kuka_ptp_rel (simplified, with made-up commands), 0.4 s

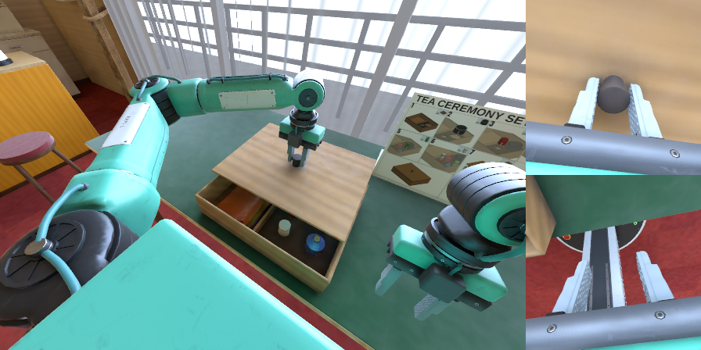R joints 90 36 -78 134 -65 96 -78, 310 -105 155, -30 -1 -95, -1 -100 1, 49. L joints 93 46 -84 110 94 -96 63, 544 201 141, 1 -1 -100, -2 -100 1, 31. Torso joints 533. Base. Camera 123 45 526, 58 39 -72, 55 -83 0

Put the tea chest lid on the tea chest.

R: PTP_REL {A1 -0.52, A2 0.06, A3 -0.47, A4 0.12, A5 -0.83, A6 -0.24, A7 -0.14}
L: PTP_REL {A1 -0.56, A2 2.77, A3 0.18, A4 8.15, A5 0.37, A6 0.58, A7 5.36}
L: GRIP(0.3)
SET_torso({t1 5.1})
